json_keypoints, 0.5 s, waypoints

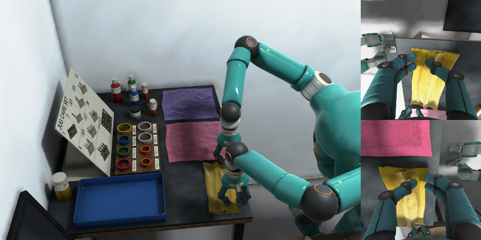R 490 -91 40, 0 1 -100, -100 6 0, 14, tips 0 -16 145, 12 15 146, -12 15 146. L 521 109 39, -2 -1 -100, 100 -8 -2, 17, tips 0 17 145, 12 -17 147, -12 -16 147. Base. Camera 828 978 1110, -12 -78 -61, -99 17 -3
{"right": {"points": [490.6, -91.4, 160.4, 507.3, -91.9, 40.4, 473.5, -89.7, 40.5], "thumb": [0.0, -15.8, 144.9], "index": [11.5, 14.8, 146.2], "middle": [-11.5, 15.3, 146.2]}, "left": {"points": [523.9, 109.7, 158.8, 539.4, 107.6, 38.4, 502.9, 110.5, 39.2], "thumb": [0.0, 17.3, 145.3], "index": [11.5, -16.7, 146.6], "middle": [-11.5, -16.2, 146.6]}, "base": [0.0, 0.0, 0.000]}

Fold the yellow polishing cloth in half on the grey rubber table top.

{"right": {"points": [487.9, -91.5, 143.5, 505.9, -92.1, 23.4, 468.5, -89.8, 23.6], "thumb": [0.0, -18.0, 145.6], "index": [11.5, 16.7, 146.7], "middle": [-11.5, 16.9, 146.7]}, "left": {"points": [521.9, 110.0, 142.5, 537.5, 108.0, 22.1, 500.3, 110.9, 23.0], "thumb": [0.0, 17.7, 145.5], "index": [11.5, -17.0, 146.5], "middle": [-11.5, -16.7, 146.7]}, "base": [0.2, 0.0, 0.000]}
